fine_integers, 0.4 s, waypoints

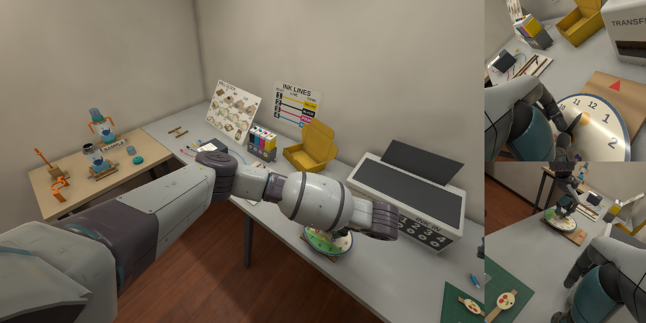R 654 -558 137, -11 4 -99, 18 98 2, 27, tips 22 25 153, 22 90 155, 9 54 93. L 624 -113 50, -6 1 -100, -70 -72 4, 0, tips 24 -45 133, 27 -70 136, 9 -56 79. Base. Camera 150 33 718, 69 29 -66, 39 -92 0
65382,-55793,13717,-2671,-30138,-399,2683,2163,2499,15337,2183,9044,15478,895,5398,9272,62422,-11293,4985,28945,-11792,-890,0,2431,-4525,13350,2707,-6996,13610,871,-5608,7861,0,0,0

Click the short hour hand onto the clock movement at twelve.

65385,-55789,13707,-2671,-30137,-398,2706,2171,2492,15336,2171,9024,15477,894,5398,9282,62507,-11168,4757,28945,-11792,-888,0,2604,-5297,12966,2815,-6399,13334,874,-5611,7851,-9,-6,-1
